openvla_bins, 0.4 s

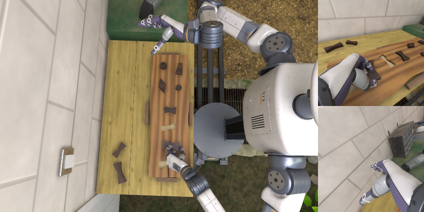R -40 -243 747, -83 41 38, -38 -91 15, 96, tips 15 -12 123, 21 106 124, 4 106 125, -13 107 122, -28 104 102. L 82 206 1035, 12 -46 88, 99 16 -6, 17, tips 15 -23 124, 18 -66 124, 6 -43 75, -10 -40 67, -21 -39 59. Base. Camera 1974, 1 -17 -98

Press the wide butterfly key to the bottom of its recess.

128 128 128 128 128 128 255 128 128 128 128 128 128 128 128 128 128 128 128 128 128 128 103 129 95 131 117 121 81 128 130 128 125 121 127 128 128 128 128 128 128 128 128 128 128 128 128
